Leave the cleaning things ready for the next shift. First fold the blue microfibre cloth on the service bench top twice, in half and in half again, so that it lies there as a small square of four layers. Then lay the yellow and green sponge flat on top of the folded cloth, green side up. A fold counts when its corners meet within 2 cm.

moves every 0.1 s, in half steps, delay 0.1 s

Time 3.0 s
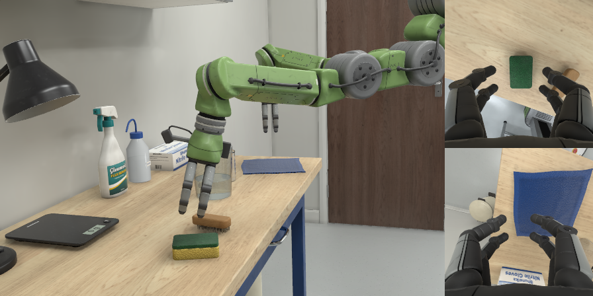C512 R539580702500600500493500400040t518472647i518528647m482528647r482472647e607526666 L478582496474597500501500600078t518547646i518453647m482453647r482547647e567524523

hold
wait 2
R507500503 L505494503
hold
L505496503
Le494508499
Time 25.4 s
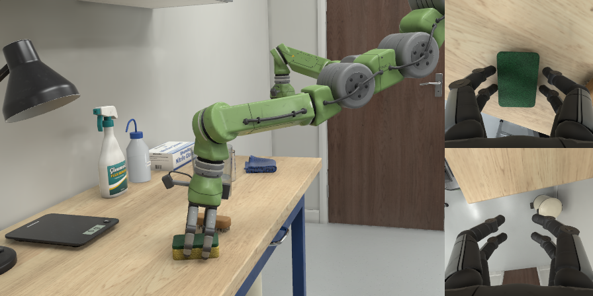C512 R555580730500600499414500551045t518469646i518530646m482530647r482470646e612530680 L478605498479598500497500600078t518547646i518453647m482453647r482547647e563529523

hold
hold
hold
Lt500494500i500505500m500505500r500495500
hold
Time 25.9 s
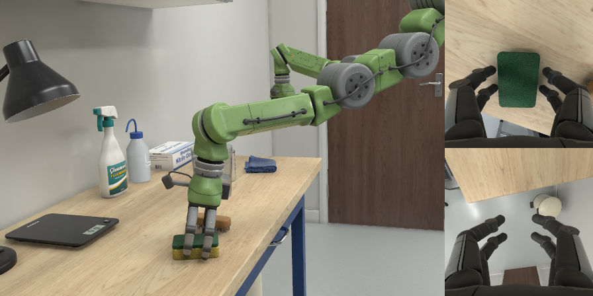C512 R555580730500600500414500551045t518469646i518530646m482530647r482470646e612530680 L478605498479598500497500600078t518547646i518453647m482453647r482547647e563529523

Li500505500m500505500r500495500
Lt500495500i500505500m500505500r500495500
Lt500495500i500505500m500505500r500495500
Lt500495500i500505500m500505500r500495500
Lt500495500i500505500m500505500r500495500
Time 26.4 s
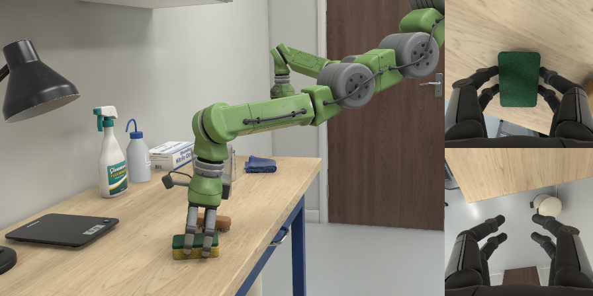C512 R555580730500600500414500551045t518469646i518530646m482530647r482470646e612530680 L478605498479598500497500600062t518538646i518460647m482460647r482540647e563529523

Lt500495500i500505500m500505500r500495500
Lt500495500i500505500m500505500r500495500
Lt500495500i500505500m500505500r500495500
Lt500495500i500505500m500505500r500495500
Lt500495500i500505500m500505500r500495500
Lt500494500i500505500m500505500r500495500
Li500506500m500506500r500494500
Lt500494499
Lt500498499r500494499
Li500506499m500506499r500494499
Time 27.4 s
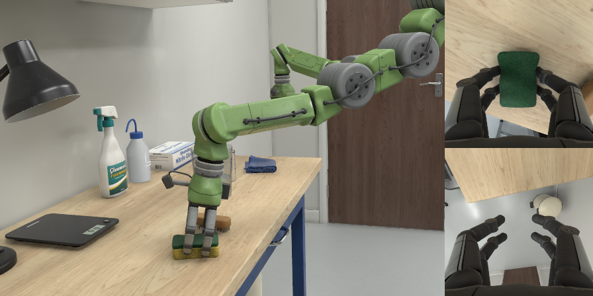C512 R555580730500600500414500551045t518469646i518530646m482530647r482470646e612530680 L478605498479598500497500600050t518531647i518465647m482465647r482534647e563529523

Lr500494499
Lt500499499i500506499m500506499
Lt500499500
Lt500499500
Lt500499500i500506500r500494500
Lt500499500i500501500m500501500
hold
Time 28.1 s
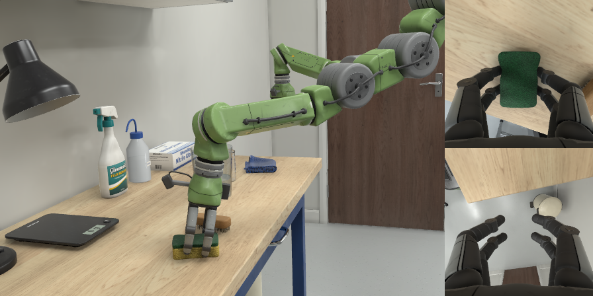C512 R555580730500600500414500551045t518469646i518530646m482530647r482470646e612530680 L478605498479598500497500600051t518534647i518467647m482466647r482533647e563529523

Li500501499r500493499
Li500502499m500502499r500493499
Li500501499m500501499r500493499
Lr500493499
Li500501500m500501500r500493499
Li500501500m500501500r500493499
Li500501500m500501500r500493499
Li500501500m500501500r500493499
Li500501500m500500499r500493499
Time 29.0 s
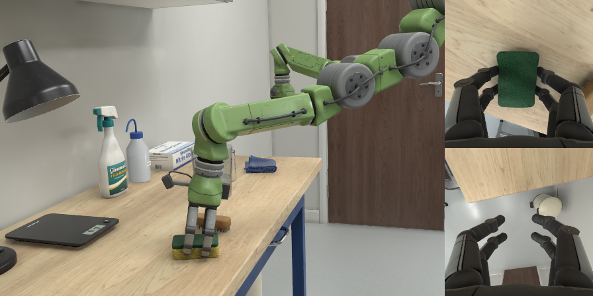C512 R555580730500600500414500551045t518469646i518530646m482530647r482470646e612530680 L478605498479598500497500600057t518535647i518462647m482461647r482529648e563529523

Li500501500r500493499
Lt500497499i500504499m500504499r500495498
Lt500496499i500506499m500506500r500494498
L502490502
L502478502
L506462507m500505500r500494499
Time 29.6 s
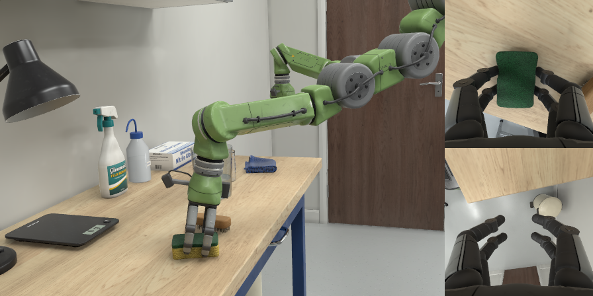C512 R555580730500600500414500551045t518469646i518530646m482530647r482470646e612530680 L478604498479598500497500600055t518532646i518462647m482461647r482527647e563529523

L507446515
L510442527t500497500
L514446536
L513464532
L505482515i500505499m500506499
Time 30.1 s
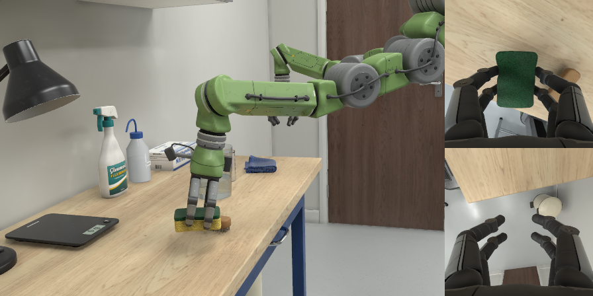C512 R555580730500600500414500551045t518469646i518530646m482530647r482470646e612530680 L480591504478598500497500600053t518531647i518462646m482461647r482527647e567530527

hold
Lr500493498
R502498500 Li500505500r500493499
L504498499t500497499
L507496503
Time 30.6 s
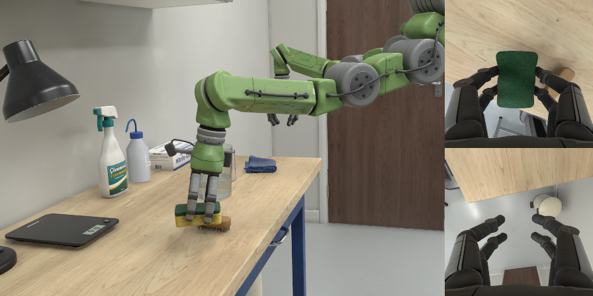C512 R555580731500600500414500551045t518469646i518530646m482530647r482470646e612530680 L480590505479598500497500600053t518531647i518463646m482462646r482526647e568529527

L517482515
L531466530
L545458546
L551454556500502498500
L556452568
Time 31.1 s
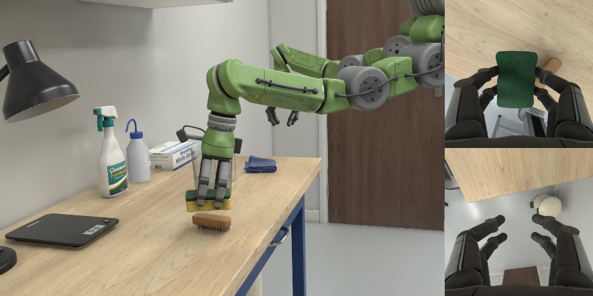C512 R555580731500600500414500551045t518469646i518530646m482530647r482470646e612530680 L487583512479598500498500600052t518531646i518463647m482462646r482526647e574532531

L558454578
L557456584500502498500
L554458587
L552462587502502498500
L550466589502504500500
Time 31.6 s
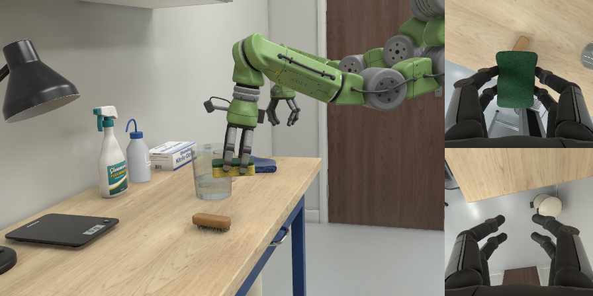C512 R555580731500600500414500551045t518469646i518530646m482530647r482470646e612530680 L502571534479598499499501600052t518531646i518463647m482462646r482526647e587534540

L549468592
L547470594502502498500
L545474597502502498500
L542478597502502498500
L540480600
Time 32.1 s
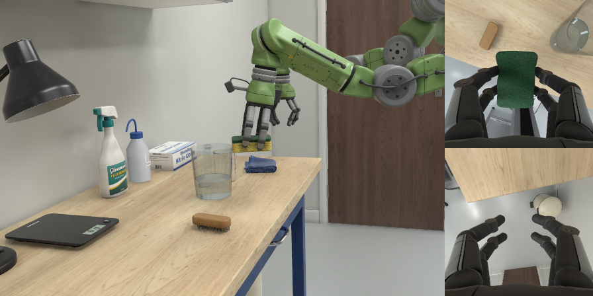C512 R555580731500600500414500551045t518469646i518530646m482530647r482470646e612530680 L514563560479598500502500600052t518531646i518463647m482462646r482526647e597533548

L536482599502504500500
R502498498 L534484599
L534488601
L530492602500502498500
L526496603500504498500
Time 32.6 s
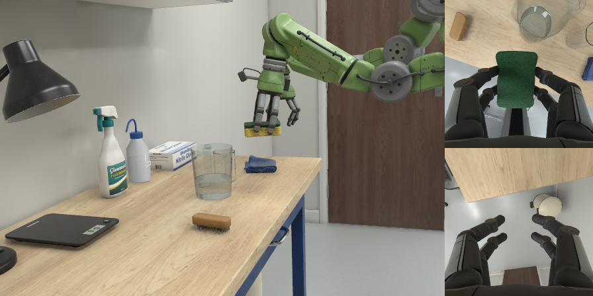C512 R555580731500600500414500551045t518469646i518530646m482530647r482470646e612530680 L524559590479598500504501600052t518531646i518463647m482462646r482526647e599531558

L524498601502504500500
L522502604
L518506602502502502500
L516510601
L514516601502504500500
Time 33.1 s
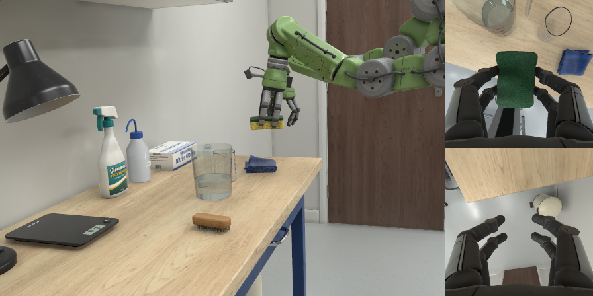C512 R555580731500600500414500551045t518469646i518530646m482530647r482470646e612530680 L529561619479598500506501600052t518531646i518463647m482462646r482526647e595530571

L510522602
L506526601
L503532598502502502500
L500540594502504502500
L497548591
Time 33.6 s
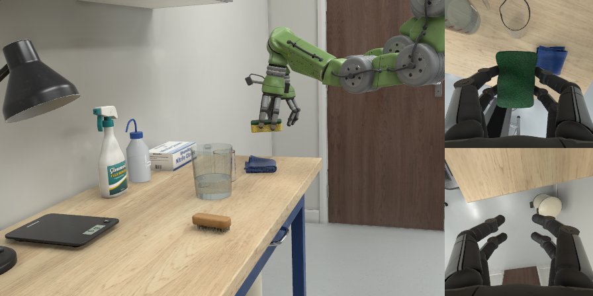C512 R555580731500600500414500551045t518469646i518530646m482530647r482470646e612530680 L531568645480598500508501600052t518531646i518463647m482462646r482526647e591528585

L493556583504502501500
Re497488503 L492564575504502501500e489500527
L489572564e480484547
L489574552502502502500e479470545
L491568533
